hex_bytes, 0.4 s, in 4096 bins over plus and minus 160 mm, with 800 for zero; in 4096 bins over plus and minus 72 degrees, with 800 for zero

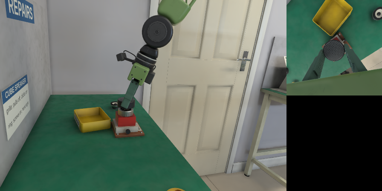R -39 204 599, -34 94 4, 12 0 99, 57. Camera 302, 2 28 96, 100 -8 0

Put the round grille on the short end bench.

8957487B18087FD7EC8A6
